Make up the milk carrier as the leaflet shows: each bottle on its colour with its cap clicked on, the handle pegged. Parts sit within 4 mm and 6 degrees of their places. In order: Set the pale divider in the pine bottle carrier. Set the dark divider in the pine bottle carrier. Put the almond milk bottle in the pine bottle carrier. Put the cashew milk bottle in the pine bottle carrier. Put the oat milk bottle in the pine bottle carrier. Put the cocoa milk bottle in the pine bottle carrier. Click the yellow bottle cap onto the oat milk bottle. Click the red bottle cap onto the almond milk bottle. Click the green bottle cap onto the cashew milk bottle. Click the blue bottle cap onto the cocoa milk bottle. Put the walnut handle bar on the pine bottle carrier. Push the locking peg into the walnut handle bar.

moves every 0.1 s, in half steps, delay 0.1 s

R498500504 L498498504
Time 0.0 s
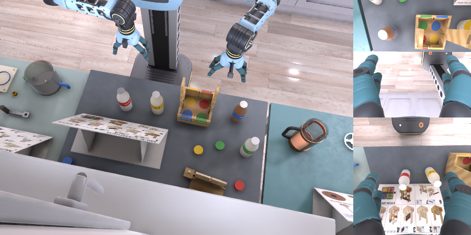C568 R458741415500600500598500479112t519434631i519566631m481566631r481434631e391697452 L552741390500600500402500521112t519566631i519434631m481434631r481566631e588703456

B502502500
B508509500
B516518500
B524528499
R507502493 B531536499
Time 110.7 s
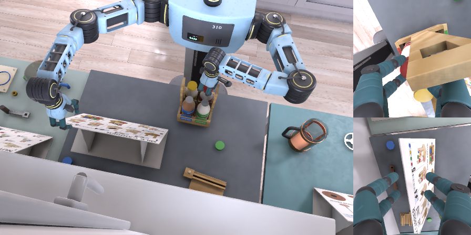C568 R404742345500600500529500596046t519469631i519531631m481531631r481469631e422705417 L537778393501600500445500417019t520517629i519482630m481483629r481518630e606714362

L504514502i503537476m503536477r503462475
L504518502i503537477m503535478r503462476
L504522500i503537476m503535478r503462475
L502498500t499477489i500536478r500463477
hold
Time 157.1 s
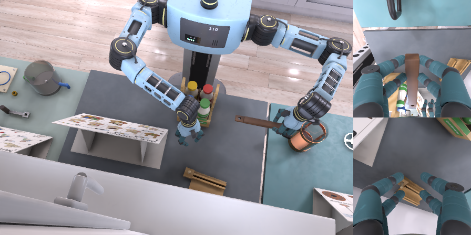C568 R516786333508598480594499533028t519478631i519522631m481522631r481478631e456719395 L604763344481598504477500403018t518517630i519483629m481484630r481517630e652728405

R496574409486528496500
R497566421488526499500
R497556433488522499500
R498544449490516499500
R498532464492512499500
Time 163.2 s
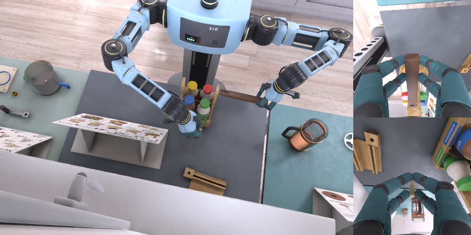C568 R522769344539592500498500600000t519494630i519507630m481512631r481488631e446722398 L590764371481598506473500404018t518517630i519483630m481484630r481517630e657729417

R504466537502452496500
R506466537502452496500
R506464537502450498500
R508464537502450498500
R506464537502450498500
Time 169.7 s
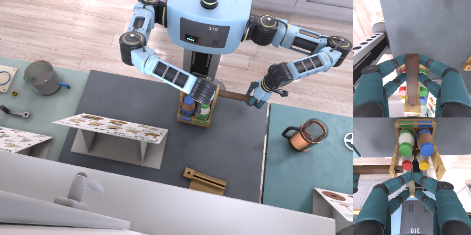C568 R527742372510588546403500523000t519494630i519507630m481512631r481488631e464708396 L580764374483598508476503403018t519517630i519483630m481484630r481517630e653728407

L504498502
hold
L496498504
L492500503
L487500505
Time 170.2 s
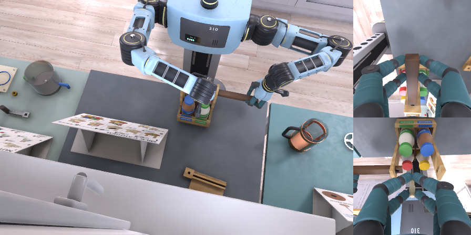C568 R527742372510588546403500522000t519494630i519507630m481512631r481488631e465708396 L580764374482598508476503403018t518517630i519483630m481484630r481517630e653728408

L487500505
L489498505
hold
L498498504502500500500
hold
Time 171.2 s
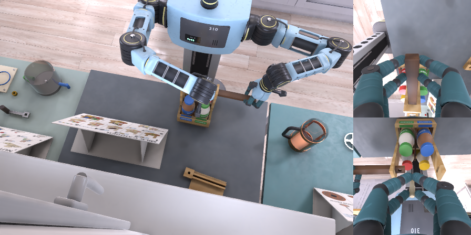C568 R527742372510588546403500522000t519494630i519507630m481512631r481488631e465708396 L578764374482598509476504403018t518517630i519483630m481484630r481517630e652728405

L460498512
L450498513
L444498514
L442498516
L442498516
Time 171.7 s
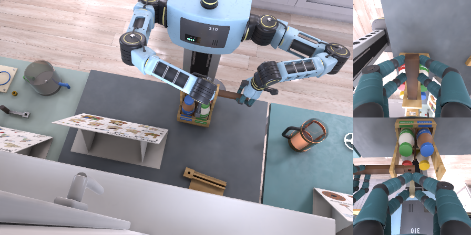C568 R527742372510588546403500522000t519494630i519507630m481512631r481488631e465708396 L569764376483598509476504403018t518517630i519483630m481484630r481517630e649727399

L444498516
L446498514
L450498515498500500500
L454498513
L462498512
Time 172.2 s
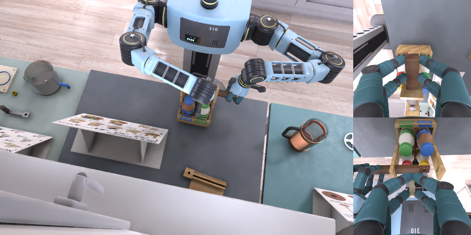C568 R527742372510588546403500522000t519494630i519507630m481512631r481488631e465708396 L557763379483598508476504403018t518517630i519483630m481484630r481517630e640726387

L473498509
L481498506
hold
hold
hold
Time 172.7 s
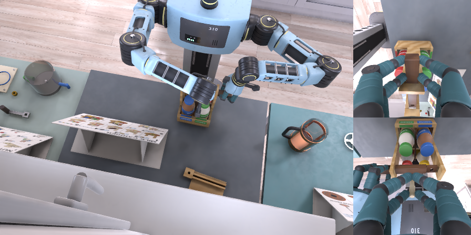C568 R527742372510588546403500522000t519494630i519507630m481512631r481488631e465708396 L554763380483598508476504403018t518517630i519483630m481483630r481517630e637726384

hold
L498498504502500500500
L496500504504500502500
L493500505
L489500505
L489498505
L487498505
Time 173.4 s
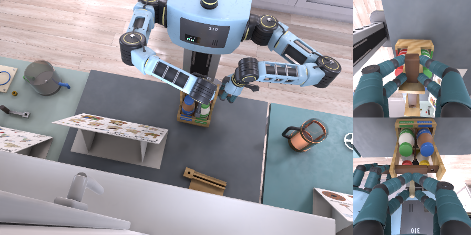C568 R527742372510588546403500523000t519494630i519507630m481512631r481488631e465708396 L553764380482598510476505403018t518517630i519483630m481484630r481517630e636726383

L498498502t500483493i500532481m500530484r500466478
Lt500482492i500534479m500532482r500464476
L500498504
hold
Lt500482493
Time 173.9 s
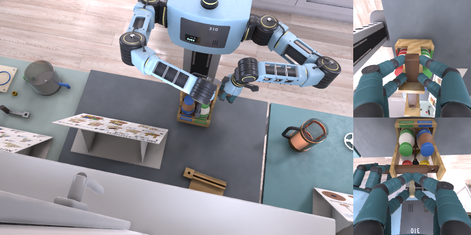C568 R527742372510588546403500523000t519494630i519507630m481512631r481488631e464708396 L553764380482598510476505403018t518517630i519483629m481484630r481517630e636726383

hold
Lt500486495i500529484m500527486r500468481
L500498502500500498500m500526487r500469482
L502498502
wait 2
L496498504
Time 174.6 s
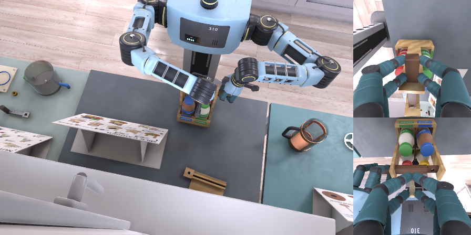C568 R527742372510588546403500523000t519494630i519507630m481512631r481488631e465708396 L553764380483598510476506403018t518517630i519483629m481483630r481517630e636726383

L492498503
L487498505
L487498505
L498498504t500482492i500534479m500532482r500464476
Lt500481492i500535478m500534481r500463475
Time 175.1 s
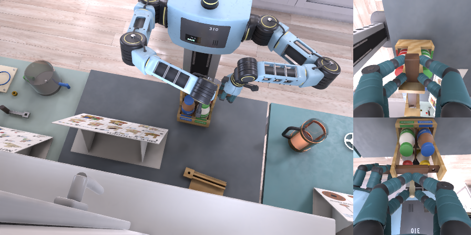C568 R528742372510588546403499522000t519494630i519507630m481512631r481488631e464708396 L553764380483598510476506403018t518517630i519483629m481484630r481517630e635726382

hold
hold
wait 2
Lt501478490i500538474m500537477r500460471
L500500502
L502500500502500500500
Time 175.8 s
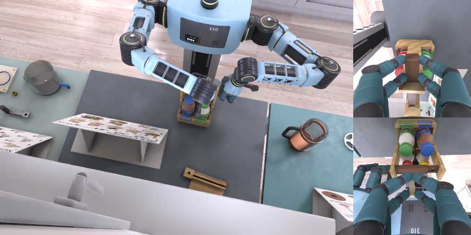C568 R527742372510588546403500523000t519494630i519507630m481512631r481488631e464708396 L553764380483598510476506403017t519517630i519483629m481484630r481517630e636726383

Lt500480491i500536476m500535479r500462473
Lt500486495i500529484m500527486r500468481
L498498504m500526487r500469482
L493498505
L489498505t500486495
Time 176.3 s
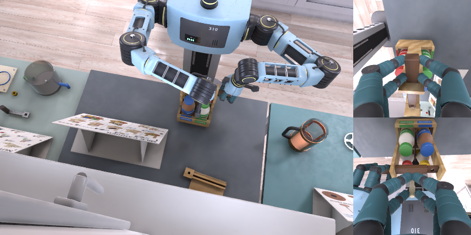C568 R527742372510588546403500523000t519494630i519507630m481512631r481488631e465708396 L553764380483598511476506403018t519517630i519483629m481484630r481517630e636727383

L487498505
L498498504t500484494i500531482m500530485r500466479
Lt500482492i500534479m500532482r500464476
hold
hold
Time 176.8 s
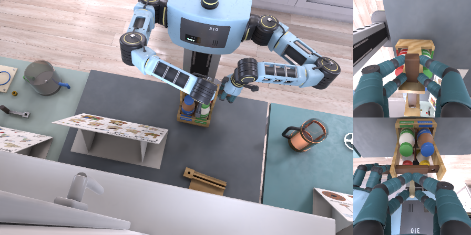C568 R527742372510588546403500522000t519494630i519507630m481512631r481488631e464708396 L553764380483598511476506403018t518517630i519483629m481484630r481517630e635726383

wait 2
Lt500480491i500537476m500535478r500461473
L500498502t500478490i500538474m500537477r500460471
L502498502498500500500
Lt500480491i500537476m500535478r500461473
L502498502t500486494i500530483m500528485r500468480
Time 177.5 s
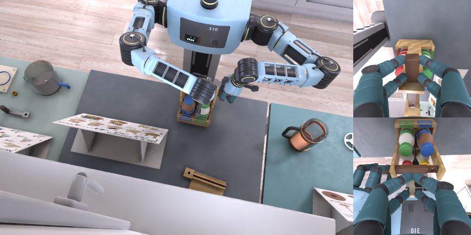C568 R527742372510588546403500523000t519494630i519507630m481512631r481488631e464708396 L553764380483598510476506403017t518517630i519483629m481484630r481517630e636727383

L498498502t500487495i500528484m500526486r500469481
L494498503
L489498505m500527487r500469482
L487498505
L498498504t500484494i500530483m500529485r500467480
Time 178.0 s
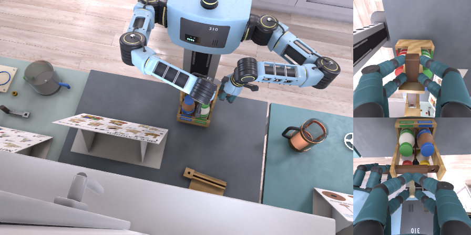C568 R528742372510588546403499522000t519494630i519507630m481512631r481488631e465708396 L553764380483598510476506403018t518517630i519483629m481483630r481517630e635726382

Lt500482493i500533480m500532482r500464477
hold
hold
hold
hold
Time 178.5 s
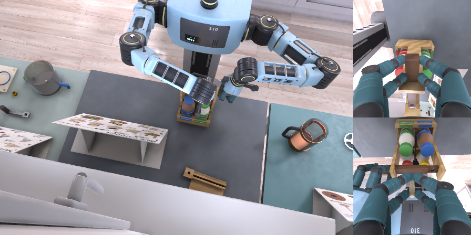C568 R527742372510588546403500523000t519494630i519507630m481512631r481488631e464708396 L553764380483598510476506403018t518517630i519483629m481484630r481517630e636726383

Lt501480491i500535477m500534479r500462474
L500500502t501478490i500538474m500537476r500460471
L502500502502500500500
L502500502502498500500i500537475m500536477
Lt500485495i500530483m500529485r500467480
L498500502t500486496i500528485m500526487r500469482
L494500503t500486495
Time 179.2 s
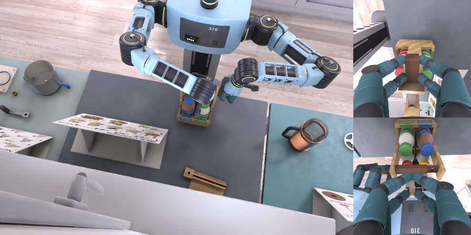C568 R527742372510588546403500523000t519494630i519507630m481512631r481488631e465708396 L553764380483598511477506403018t519517630i519483629m481484630r481517630e636727383

L491500505
L487498505
L498498502t500483493i500532481m500530483r500466478
Lt500481492i500533480m500532482r500464476
hold
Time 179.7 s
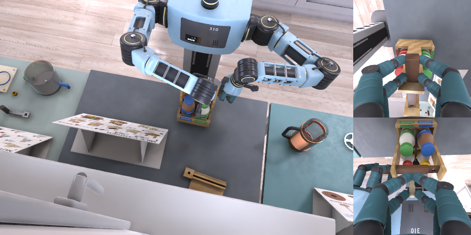C568 R528742372510588546403499522000t519494630i519507630m481512631r481488631e465708396 L553764380483598511477507403018t518517631i519483629m481484630r481517630e635727382

Lt500482492
hold
hold
Lt500484494i500531482m500530484r500466479
Lt500486495i500528485m500527487r500469482
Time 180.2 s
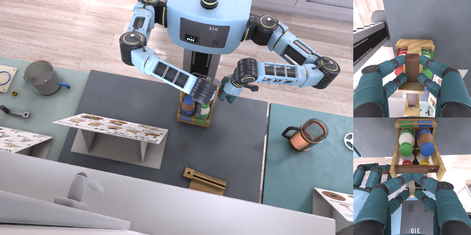C568 R527742372510588546403500522000t519494630i519507630m481512631r481488631e465708396 L553764380483598511477507403018t518517630i519483629m481483630r481517630e636727383

hold
L500500504496500502500
L502500504492500501500
hold
hold
L496498504
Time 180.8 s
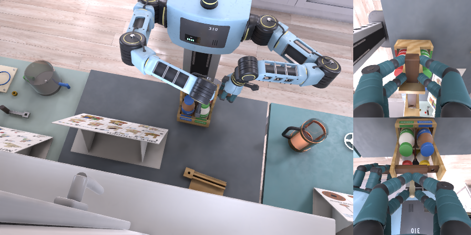C568 R527742372510588546403500523000t519494630i519507630m481512631r481488631e465708396 L553764380482598507477503403018t518517631i519483629m481483630r481517630e637727383

L492498503
L490498503
L498498502t500485494i500529484m500528485r500468481
Lt500482492i500533480m500533481r500464476
hold
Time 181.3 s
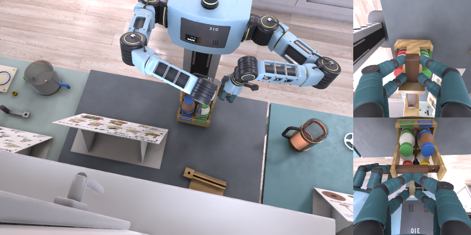C568 R528742372510588546403499522000t519494630i519507630m481512631r481488631e465708396 L553764380482598507477503403018t518517630i519483629m481483630r481517630e636726383

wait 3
Li500532481m500532482r500465477
Lt500486495i500528485m500527486r500469482
L498500502500500502500
hold
hold
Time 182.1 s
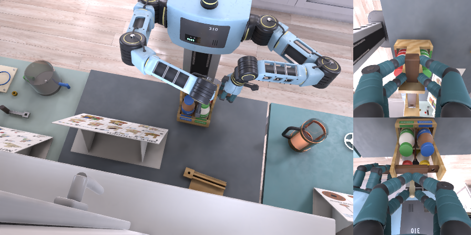C568 R527742372510588546403500523000t519494630i519507630m481512631r481488631e465708396 L553764380482598507477503403018t518517630i519483629m481483630r481517630e636727383

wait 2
L496498504
L494498503
L491498505
L489498505t501483493i500531482m500531483r500466478
L498498504t501480491i500535478m500534479r500463474
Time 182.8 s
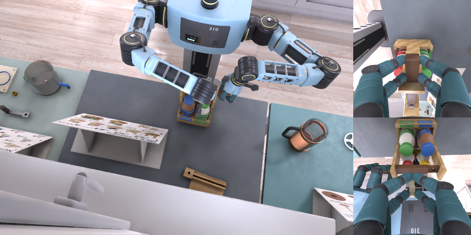C568 R528742372510588546403499522000t519494630i519507630m481512631r481488631e465708396 L553764380482598507477503403018t518517630i519483629m481483630r481517630e636727383

Lt500479491i500536477m500536478r500461473
hold
hold
hold
hold
L500500502t500478490i500538475m500537476r500460471
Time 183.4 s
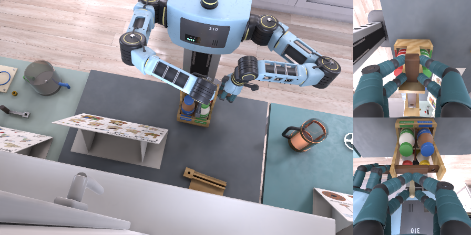C568 R527742372510588546403500523000t519494630i519507630m481512631r481488631e464708396 L553764380482598507477503403017t518517630i519483629m481484630r481517630e636727383

L502498500500500502500
hold
Lt500483493i500532481m500531482r500466478
Lt500486495i500528485m500527486r500469482
hold
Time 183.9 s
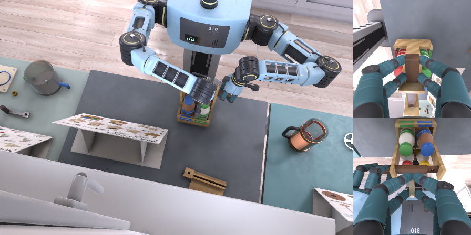C568 R527742372510588546403500523000t519494630i519507630m481512631r481488631e465708396 L553764380481598507477503403018t518517630i519483629m481483630r481517630e637727384

hold
L498498504
L496498504500500498500
hold
hold
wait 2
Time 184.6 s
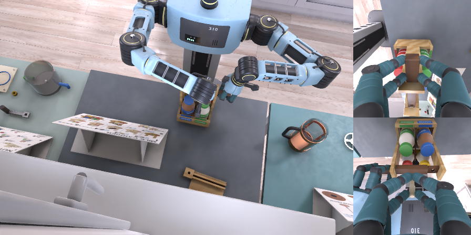C568 R527742372510588546403500522000t519494630i519507630m481512631r481488631e465708396 L553764380482598507477503403018t518517630i519483629m481483630r481517630e636727383

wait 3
L496498504
L494498503
L491498505
L491498505
hold
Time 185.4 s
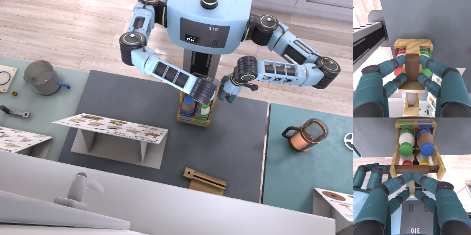C568 R527742372510588546403500522000t519494630i519507630m481512631r481488631e465708396 L552764380482598507477503403018t518517630i519483629m481483630r481517630e636727383

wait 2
Lt500489496i500522490m500521490r500476488
Lt500496499i500508498m500508498r500491497
Lt500501500i500499500m500499500r500501500
Lt500503500i500497500m500497500r500503500
L498500502t500504500i500496500m500496500r500504500
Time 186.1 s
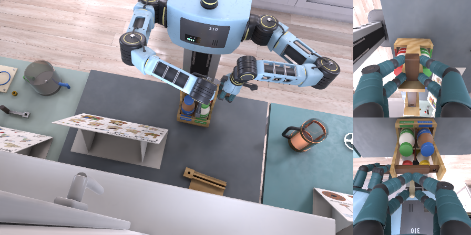C568 R527742372510588546403500522000t519494630i519507630m481512631r481488631e465708396 L552763380482598507477503403021t518519631i519481630m481482631r481519630e635727382

hold
Li500499500
Li500501500m500498500r500502500
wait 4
L500498502r500501500
L508500501
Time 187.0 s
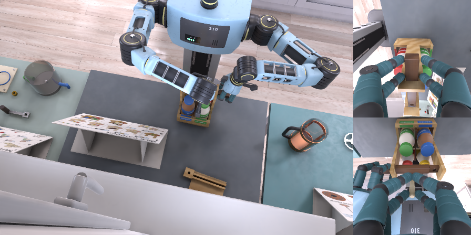C568 R527742372510588546403500522000t519494630i519507630m481512631r481488631e465708396 L552764380482598508477503403026t518522631i519480630m481478630r481522630e635727383

L518502498
L529504495r500499500
L535504494
L533502496t500501500i500499500m500499500r500499500
L525502497t500502500i500497500r500501500
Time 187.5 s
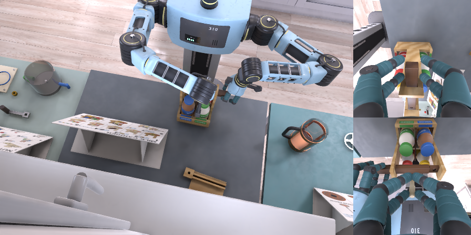C568 R527742372510588546403500523000t519494630i519507630m481512631r481488631e465708396 L557764379482598508477503403026t518522631i519480630m481478631r481522630e639727386

L514500500i500497501m500498500r500502501
Li500497501
Lr500502501
Lt500496500i500504500m500504500r500496500
Li500504500r500496500
